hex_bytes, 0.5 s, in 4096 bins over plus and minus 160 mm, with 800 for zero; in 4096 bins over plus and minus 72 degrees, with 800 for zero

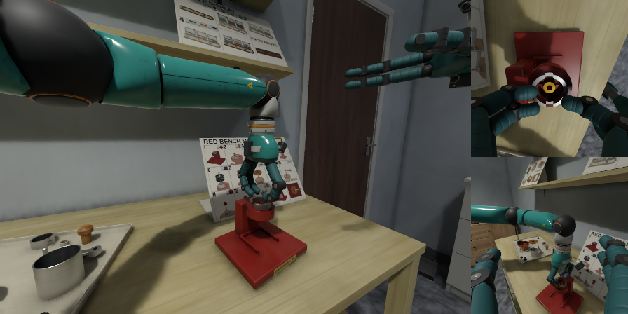R 228 -110 268, -98 7 20, 19 -5 98, 126, tips 0 -75 146, 12 74 147, -12 74 147. L 55 144 349, -1 100 -1, 53 0 -85, 26, tips 0 23 130, 12 -22 131, -12 -19 131. Base. Camera 275, 0 14 99, 100 0 0

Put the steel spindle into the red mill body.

8008008008008008000008008008008008008008008008006508066EA800800800D228007E27FD80081F7FD800800800800800800
